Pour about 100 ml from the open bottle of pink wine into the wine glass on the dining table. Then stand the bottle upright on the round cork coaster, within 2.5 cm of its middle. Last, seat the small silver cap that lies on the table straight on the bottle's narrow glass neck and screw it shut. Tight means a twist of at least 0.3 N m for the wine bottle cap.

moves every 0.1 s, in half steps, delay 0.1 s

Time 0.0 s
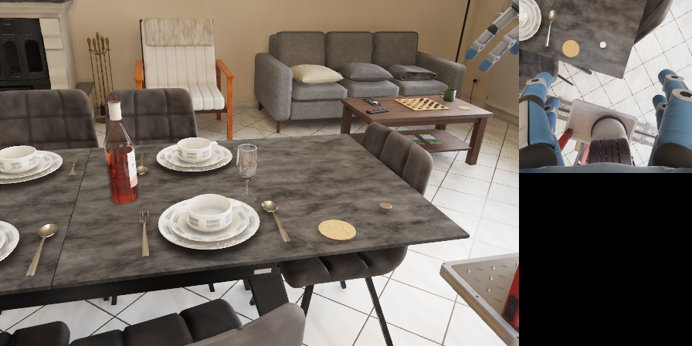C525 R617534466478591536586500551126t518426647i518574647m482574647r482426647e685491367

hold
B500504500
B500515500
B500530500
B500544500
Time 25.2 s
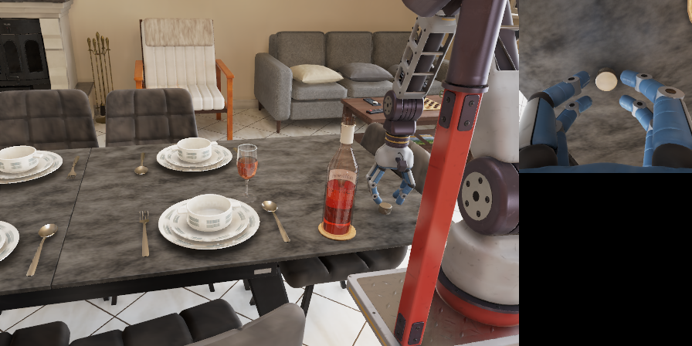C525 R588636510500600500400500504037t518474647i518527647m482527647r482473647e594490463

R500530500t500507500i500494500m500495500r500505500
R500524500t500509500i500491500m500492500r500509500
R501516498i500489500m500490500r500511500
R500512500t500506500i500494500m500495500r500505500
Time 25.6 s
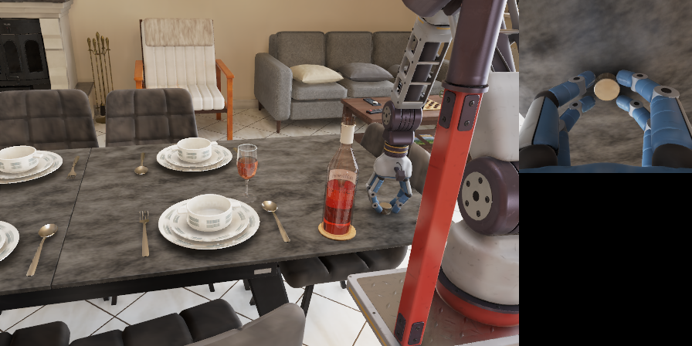C525 R588643511500600500400500504020t518483647i518518647m482519647r482481647e594495470

Ri500495500m500495500r500505500
Rt500507497i500491497m500491497r500509497
Rt500517492i500476489m500476489r500524489
Rt500521489i500471484m500471485r500530484
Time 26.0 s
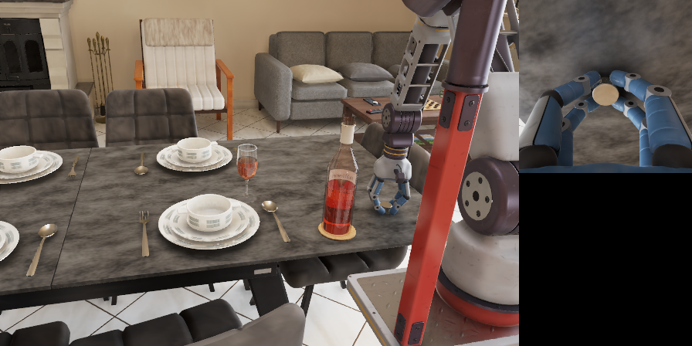C525 R588643511500600500400500504008t518488646i518512646m482513646r482487646e594495470

Rt500514494i500479490m500480491r500521490
Rt499510495i500484492m500485493r500517492
Rt499504498i500489495m500490496r500513495
Rt499501500i500493498m500493498r500509497
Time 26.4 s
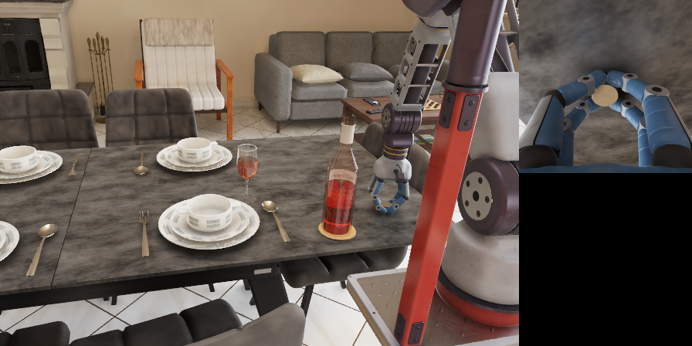C525 R588643511500600500400500504000t520493644i518509645m482510645r482488645e594495470

Rt499500501i500496499m500496499r500506498
R500496500t499499501i500499500m500499500r500503499
R500488500t499498501i500500499m500500499r500502500
R500472500i500501500m500501500r500502499
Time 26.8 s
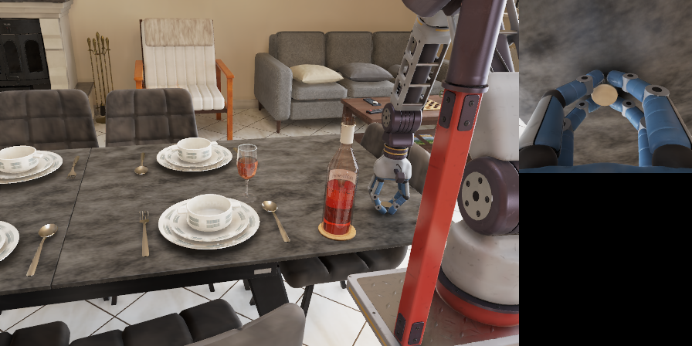C525 R588643511500600500400500504003t520491645i518510646m482512646r482487646e594495470

R501454498500498500500t499498500i500501500m500501500r500501499
R498432495500494500500
R495414490498488499500t499498501i500501501m500501501
R491398484498482499500t499499501i500499500m500499500r500502500
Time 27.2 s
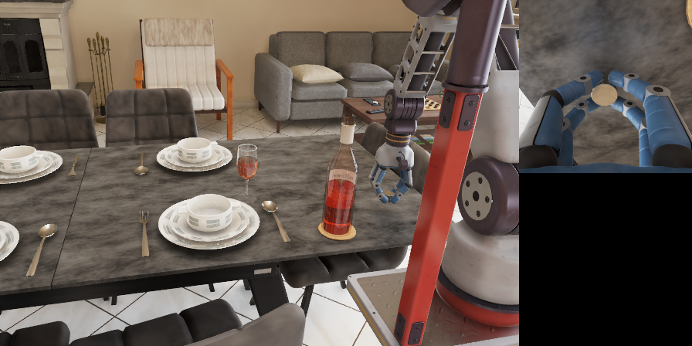C525 R588629510500600500400500500006t520489646i518512646m482513646r482486646e595487459

R487390476498474499500t499502500i500496499m500496499r500505499
R480386472498468499500t499501499i500497499m500497499r500504499
R477386469497464501500i500499499m500499499r500502499
R475386468497460501500t499499500
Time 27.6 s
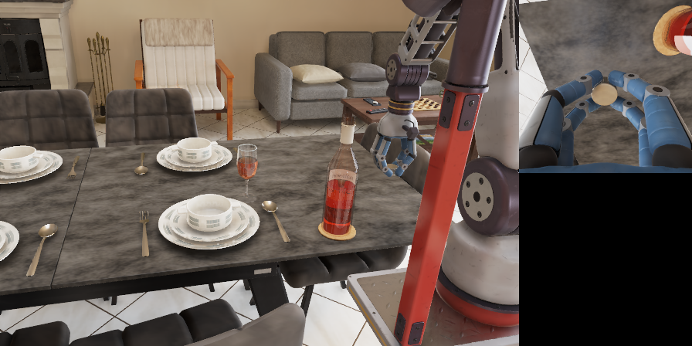C525 R585609505500600499402500482006t520489646i518511646m482512646r482487646e595480443

R474386467500458500500i500501500m500501500r500501500
R469388468502456501500t499500500i500499500m500499500r500502499
R465390466504452501500t499501499i500497499m500497499r500504498
R461396467506448502500m500497499r500504499
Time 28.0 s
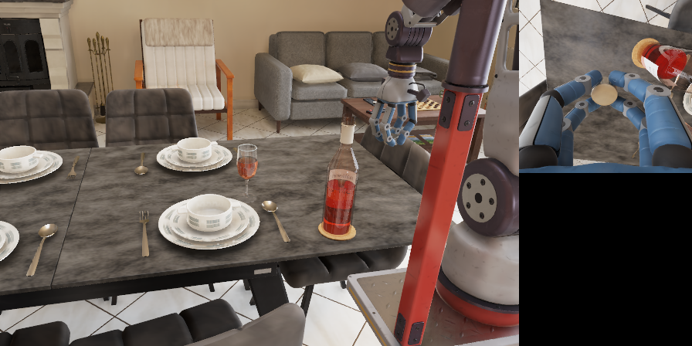C525 R579586498500600500411500454007t520489646i518512646m482513646r482487646e597474422

R456400467506444500500t499501500r500503499
R455408467508442501500t499503499i500494498m500495498r500506498
R451418470510442501500t499504499i500493497m500493497r500508497
R449432469512442502500i500494498m500494498r500507498
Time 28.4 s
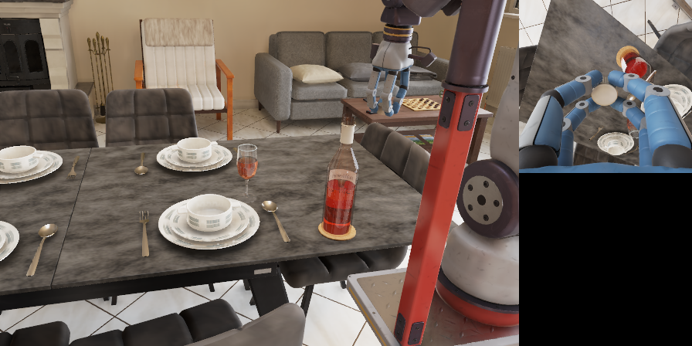C525 R569564490498600507440505420005t520490645i518511645m482512645r482488646e602472402

R447446470512444502500t499502499i500496498m500496499r500505498
R447456470512444502500t499501500i500498500m500498500r500503499
R444468472512444502500t499500500i500499500m500499500r500502499
R446478472512446502500t499499500i500499500m500501500r500501499
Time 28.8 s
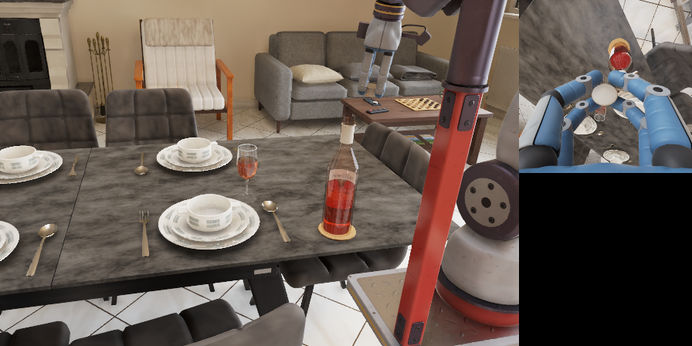C525 R558555484493599514476512404006t520490646i518511646m482512646r482487646e607473395

R452488474512454502500t499499500i500500499
R462496480508464501500i500501500m500501500r500501500
R476500485506476502500t499500500i500499500m500499500r500502500
R488502492504486501500t499503499i500494498m500494498r500506498
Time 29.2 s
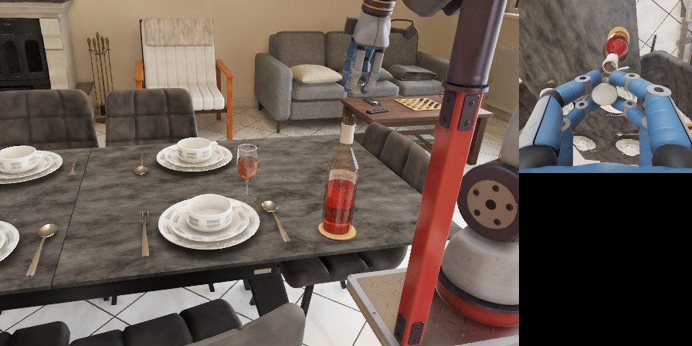C525 R549553480488598518502519402007t520489646i518512646m482513646r482487646e610473393

R495500496t499504499i500493498r500507498
Rt499503499i500495498m500495498r500506498
Rt499501500i500497499m500498499r500504499
Rt499500500i500499500m500499500r500502499
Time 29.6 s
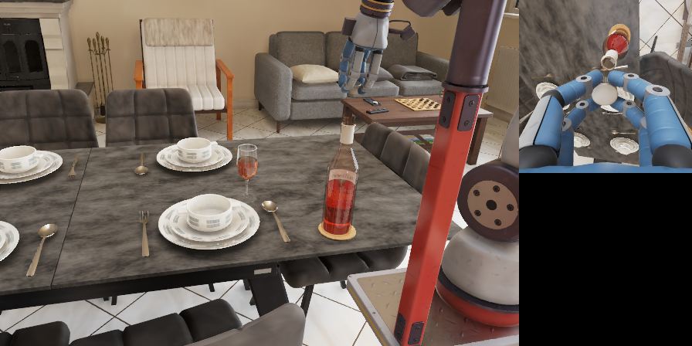C525 R549553480488597519505520402005t520490645i518511646m482512645r482488646e610474392

Rt499499500i500500499m500501500r500501499
Ri500501500
Rt499499500m500501500r500501500
R502500501t499500500i500499500m500499500r500502500
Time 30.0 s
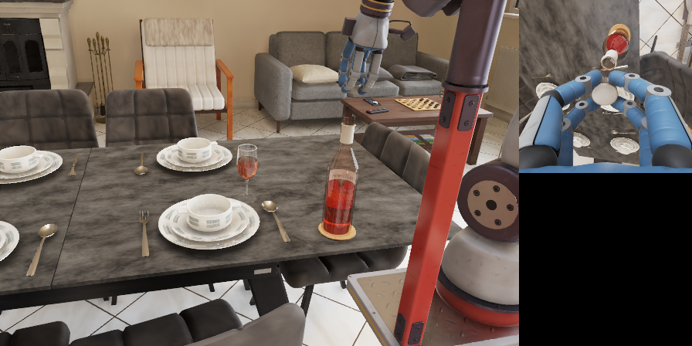C525 R549553480488597519505520402007t519489646i518512646m482513646r482487646e610473392

Rt499502499i500495498m500495498r500505498
Rt499503499r500506498
Rt499502499r500505498
Rm500497499
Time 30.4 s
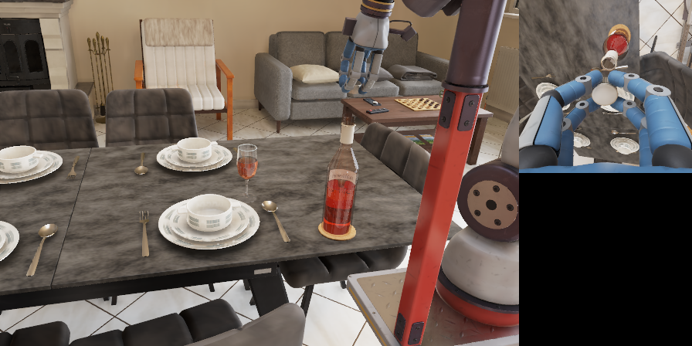C525 R549553480488597519505520402005t519490645i518511645m482512645r482488646e610474392

R500502500
R502510501
R504518501497500501500
R506530500i500495499m500496499r500505498
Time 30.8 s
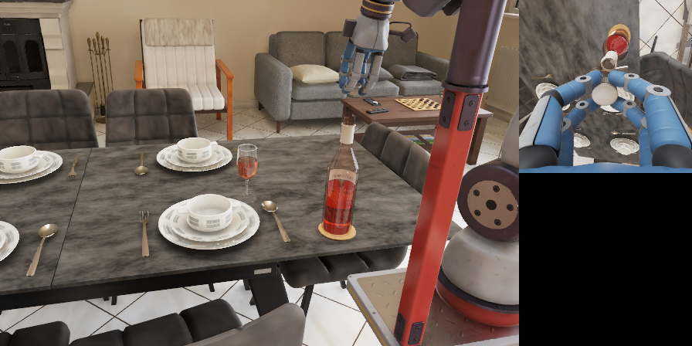C525 R549555480487597518505519402005t519490645i518511645m482512645r482488646e610473392

R506538500
R508542501t499502499
R508540503i500496498
R503532503t499501500i500497499m500497499r500504499
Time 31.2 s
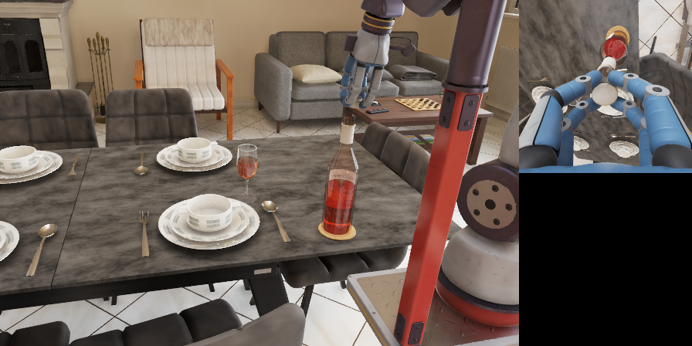C525 R551562480487598518504518402005t519490645i518511646m482512645r482488646e609473393

R499526504i500498499m500498499r500503499
R496516505
R497510503t499500500i500499499m500499499r500502499
R496504505m500499500r500501499
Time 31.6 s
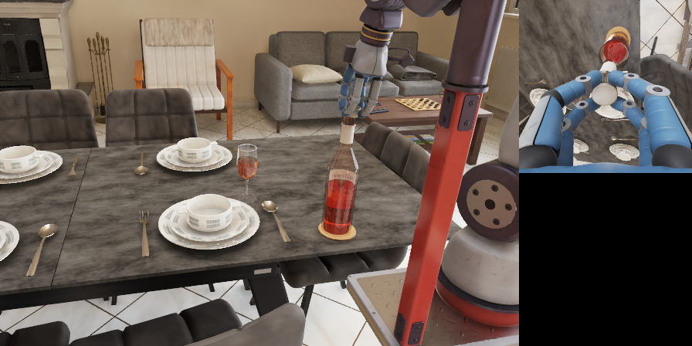C525 R550567481487598518504519402006t519489646i518511646m482512645r482487646e607473395

R495502507t499499500i500501500m500501500r500501500
R495500507t499500500i500499500m500499500r500502499
R495500507497500497500t499502499i500496499m500497499r500505498
R495502507492500493500t499503499i500494498m500494498r500507498
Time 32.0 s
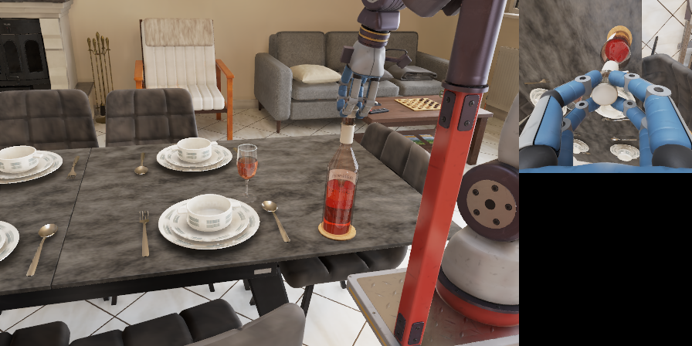C525 R550567482488598517505518402006t519489645i518511646m482513645r482487646e606473398

R495504507486500491500r500506498
R499506504483500489500i500495498m500495498
R499508502481500487500t499501500i500496499m500497499r500504499
R499508502483498488500i500498499m500498499r500503499
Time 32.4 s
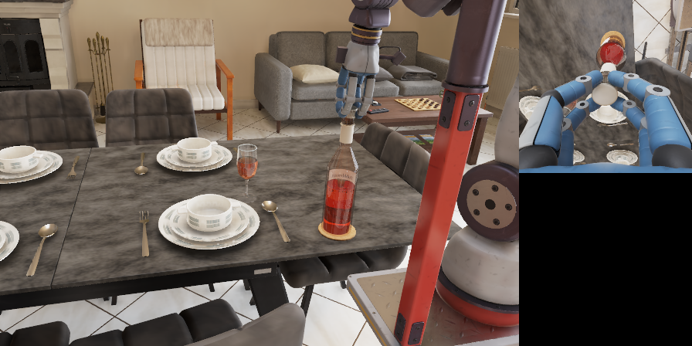C525 R549568483495600506506507400005t519490645i518511645m482512645r482488646e601472405

R498506499486498491500t499500500i500499500m500499500r500502499
R500504500491500495500m500500501r500501499
Rt499499500i500501500
Rm500501500r500501500
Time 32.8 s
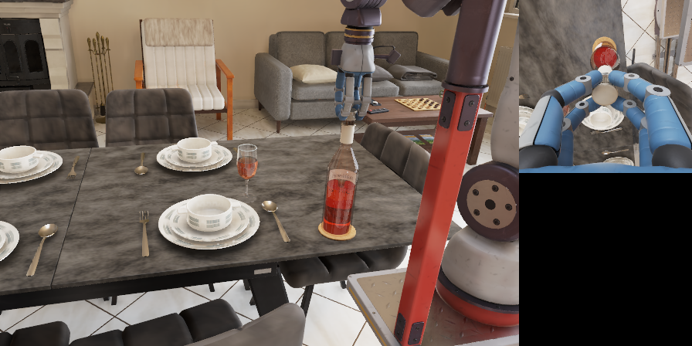C525 R549569483500600500506500400006t519489646i518512646m482513646r482487646e598473409

Rr500500501
Rr500501500
R500504500t499501500i500497499m500497499r500503499
R500510500t499502500i500496499m500496499r500504498
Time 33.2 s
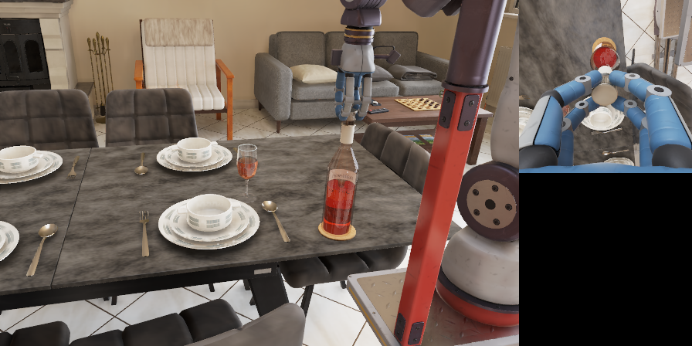C525 R549569483500600500506500400007t519489646i518512646m482514646r482487646e598473409

R500512500500506500500r500505498
R500510500500514500500i500497499r500503498
R500506500500532500500t499500500i500499500m500499500r500502500
R500506500500554500500t499499500r500501500
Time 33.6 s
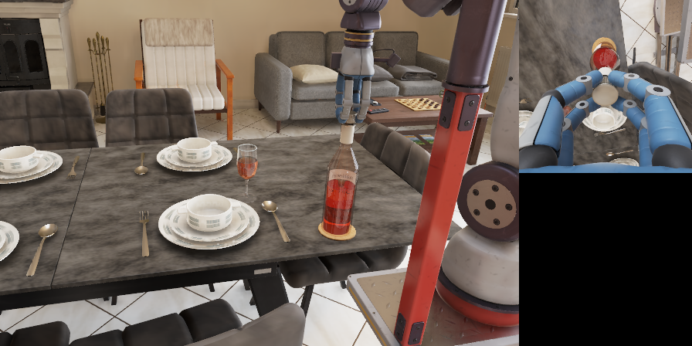C525 R549571483500600500500500400005t519490646i518511645m482513646r482488645e598473410

R500506500500578500500i500501500m500500499r500500501
R500506500500598500500t499499500m500501500
R500504500500612500500r500499500
R498504499500620500500t499501500i500498500m500497499r500502499
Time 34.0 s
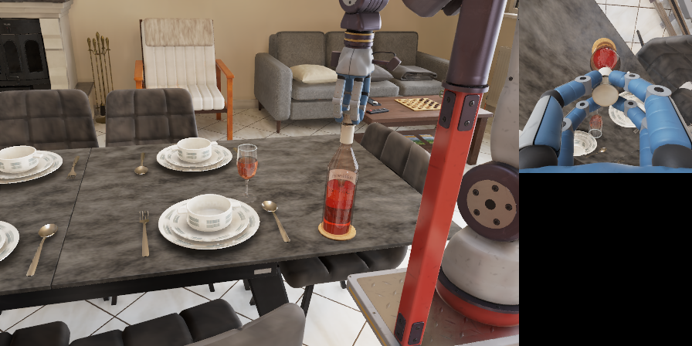C525 R549571483500600500446500416007t519489646i518512645m482514646r482488646e598473410

R498504499500622500500t500503499i500494498m500493498r500505498
R500504500498622499500t500504498i500493497m500492497r500507497
R500504500498624499500i500494498
R500504500500624500500t499503499m500494498r500506498
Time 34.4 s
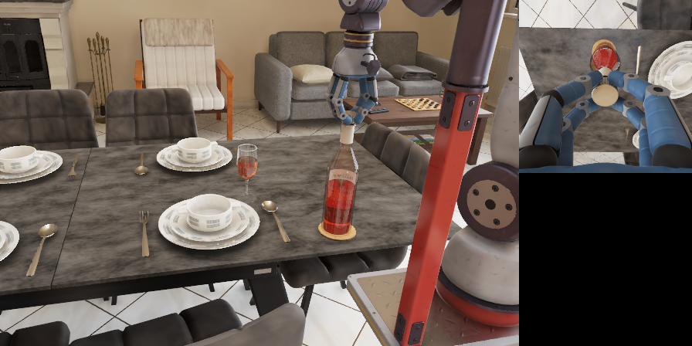C525 R549571483500600500400500495005t519490645i518511645m482512645r482488645e598473410

R500502500501624498500t499504499i500493498m500493498r500507498
R501502498500624500500t499505498i500492497m500491497r500509497
R500502500500624500500t499505498m500492497
R501502498500622500500t499504499i500494498m500494498r500506498
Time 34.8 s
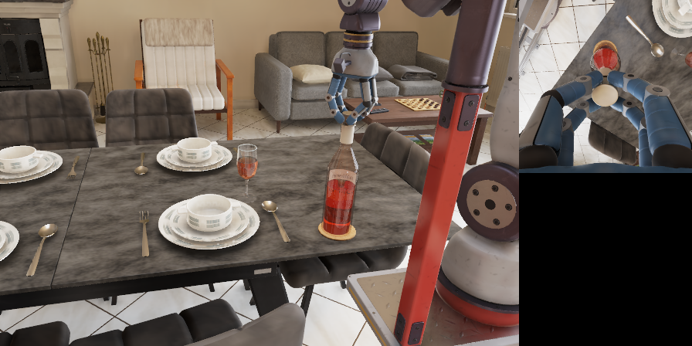C525 R549571483500600500431500573004t519490645i518510645m482512646r482489645e598473410

R500502500500622500500t499502500i500496499m500495499r500505499
R500502500500622500500i500497499m500497499r500503499
R500502500500620500500t499501500i500498499m500498499r500502499
R500502500500616500500t499500500i500499500r500501500
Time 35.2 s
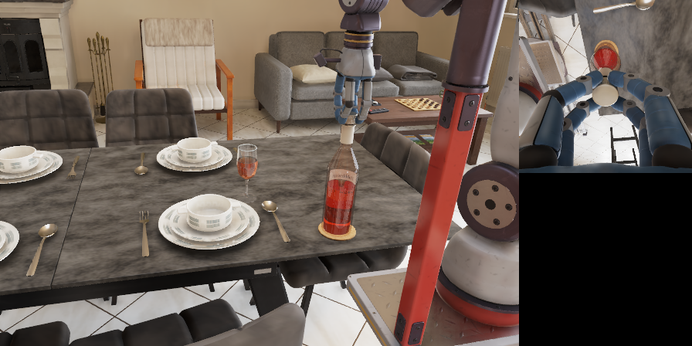C525 R549571483500600500509500600005t519490646i518511645m482513646r482488646e598473410

R501500498501606498500m500499500r500501500
R500500500501596498500t500499500i500500501m500499500r500501500
R500500500500580500500r500500499
R500500500500562500500m500499500r500499500
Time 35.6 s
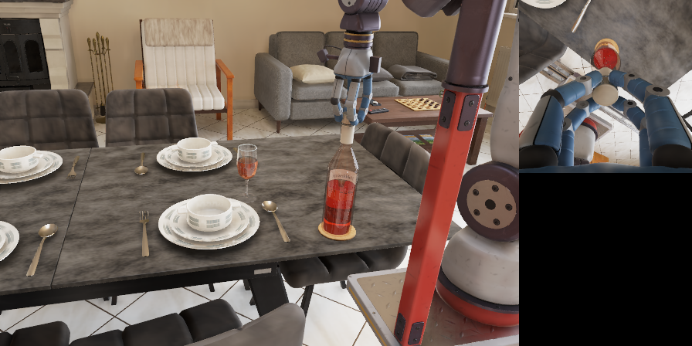C525 R549571483500600500565500576007t519489646i518512646m482514646r482488646e598473410

R500498500500542500500t499497501i500503500m500502500r500497501
R498500499500524500500t499487502i500513501m500512501r500488502
R500500500500512500500t499476501i500524501m500522501r500477501
Rt500476500i500525500m500523500r500476500
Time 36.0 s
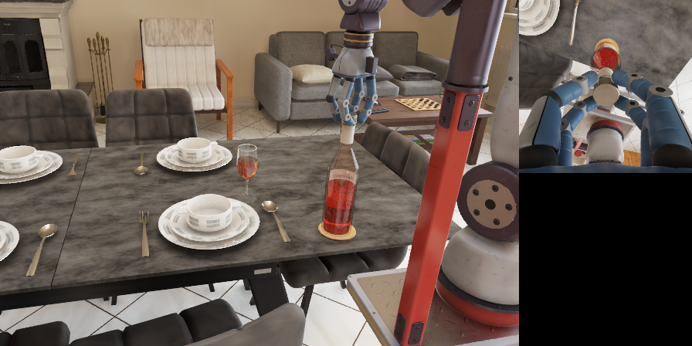C525 R549571483500600500583500556022t518480647i518519647m482520647r482481647e598473410

R500500500
R500502500r500492499
R500510500
R500522500
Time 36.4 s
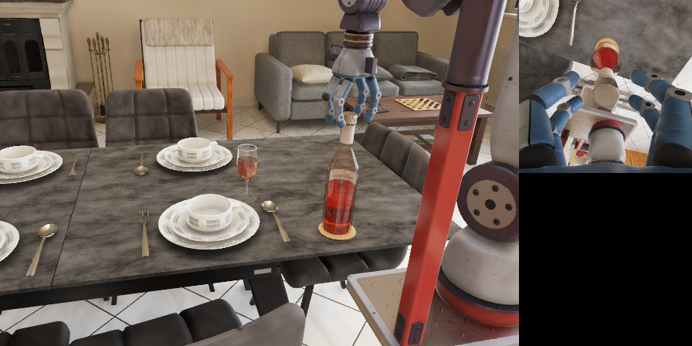C525 R549572483500600500583500555063t519460647i518540647m482540647r482460647e598473410

R500538500
R500548500
R501556498
R501556498
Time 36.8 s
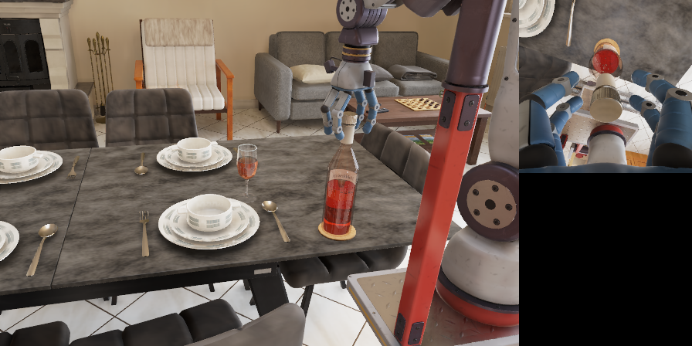C525 R549581483500600500583500555064t519460647i518540647m482540647r482460647e595473414

R501554498
R500546500
R500536500
R500530500
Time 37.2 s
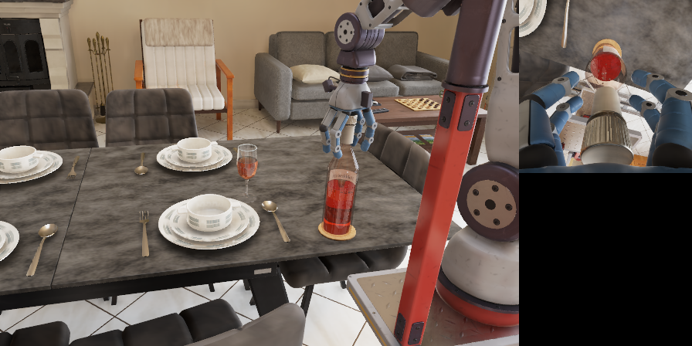C525 R549591483500600500583500555064t519460647i518540647m482540647r482460647e592474418

R500524500
R500518500
R500516500
R501516498
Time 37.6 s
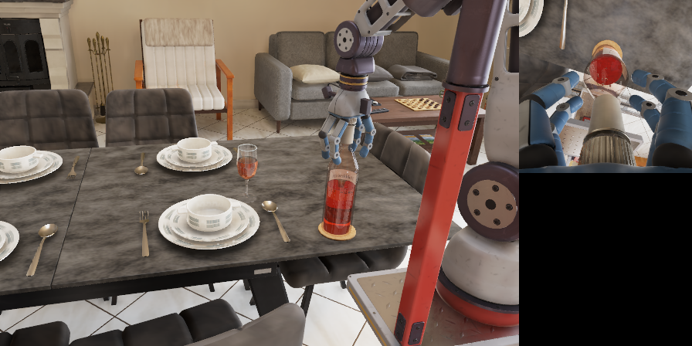C525 R549593483500600500583500555064t519460647i518540647m482540647r482460647e592474420

hold
hold
R501524498498502499500
R501532498498506499500
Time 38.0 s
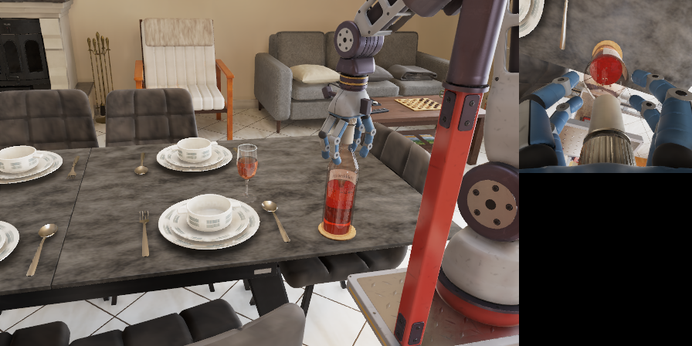C525 R549593483500600500583500555064t519460647i518540647m482540647r482460647e592474419

R501538498498512499500
R503542499499522497500
R503544499499534497500
R503544497496544499500
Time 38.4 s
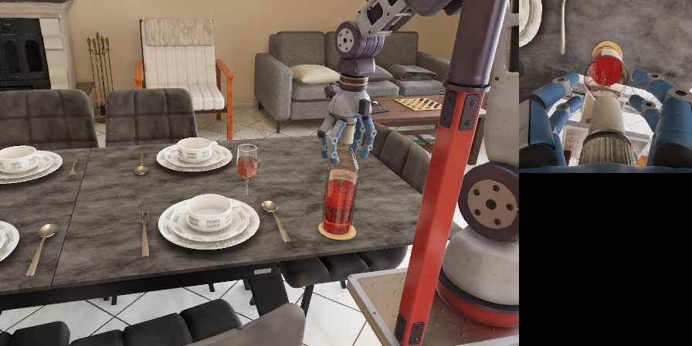C525 R549593483499600501591500542064t519460647i518540647m482540647r482460647e591474420

R501544496496552499500
R501544496497558497500
R503544497499560497500
R503544497498562499500
